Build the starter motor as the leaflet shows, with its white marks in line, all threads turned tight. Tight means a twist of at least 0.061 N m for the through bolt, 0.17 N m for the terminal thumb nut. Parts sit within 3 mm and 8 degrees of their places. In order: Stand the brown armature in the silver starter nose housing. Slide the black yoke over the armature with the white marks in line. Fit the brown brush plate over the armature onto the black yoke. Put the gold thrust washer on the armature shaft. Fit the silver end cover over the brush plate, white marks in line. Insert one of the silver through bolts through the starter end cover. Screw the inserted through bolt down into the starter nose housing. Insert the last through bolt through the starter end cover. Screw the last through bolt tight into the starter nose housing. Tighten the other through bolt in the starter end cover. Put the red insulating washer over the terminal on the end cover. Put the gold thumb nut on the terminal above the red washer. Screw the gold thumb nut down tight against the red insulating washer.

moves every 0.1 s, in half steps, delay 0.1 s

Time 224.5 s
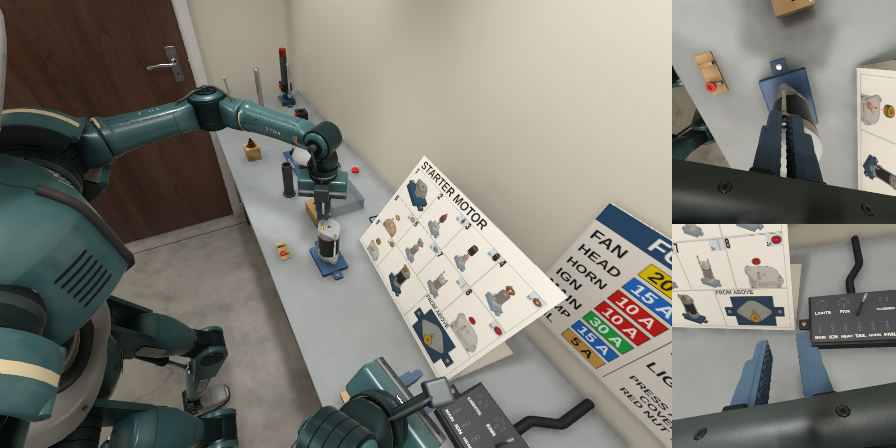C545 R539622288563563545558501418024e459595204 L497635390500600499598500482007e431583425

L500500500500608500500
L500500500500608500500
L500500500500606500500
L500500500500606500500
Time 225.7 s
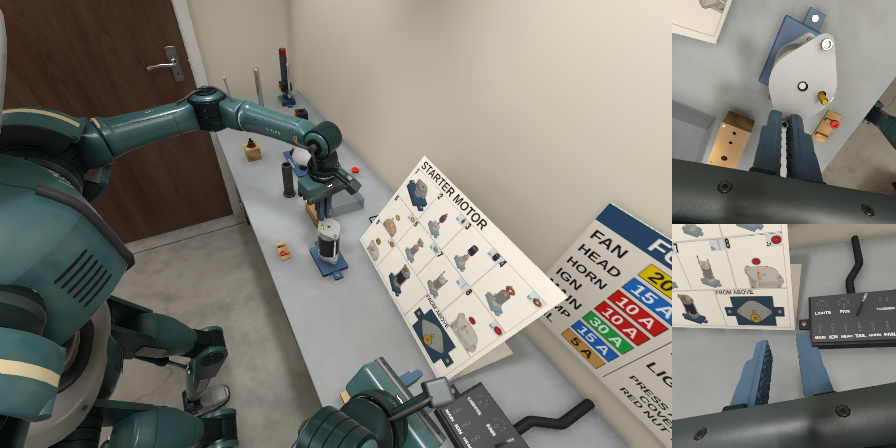C545 R539622288563563545557501418024e459595204 L497635390499600499415499448007e431583425

L500500500500606500500
L500500500500606500500
L500500500500606500500
L500500500500606500500
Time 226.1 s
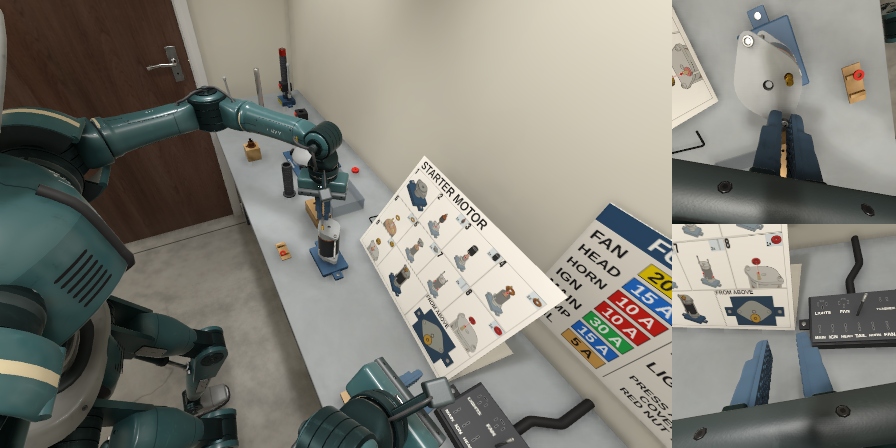C545 R539622288563563545557501418024e459595204 L497635390499600499403500526007e431583425

L500500500500606500500
L500500500500608500500
L500500500500608500500
L500500500500606500500
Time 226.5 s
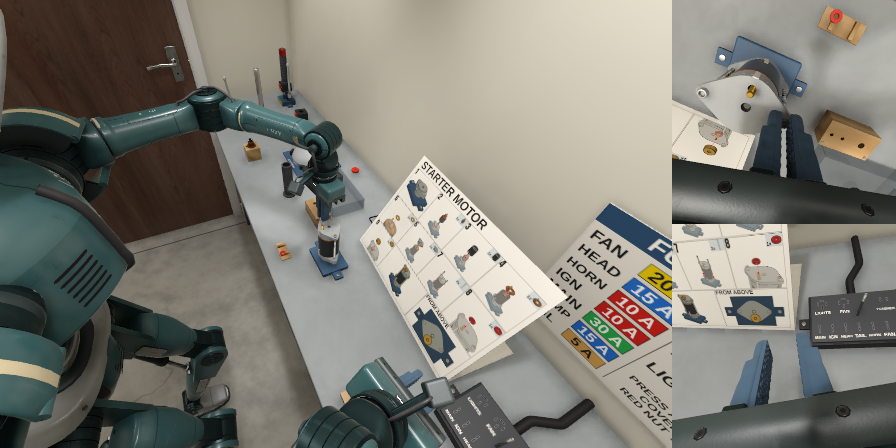C545 R539622288563563545557501418024e459595204 L497635390499600499452500587007e431583425

L500500500500606500500
L500500500500590500500
L500500500500550500500
hold
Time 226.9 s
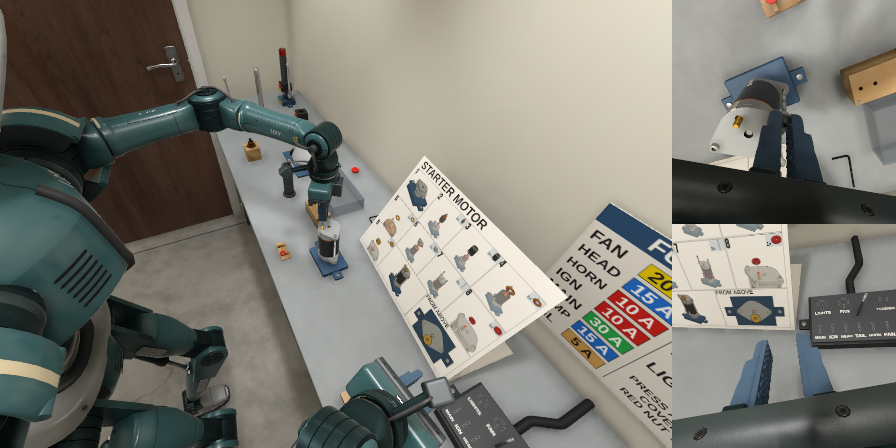C545 R539622288563563545557501418024e459595204 L497635390499600499525501597007e431583425

hold
L500500500500500500510
L500500500500500500507
hold
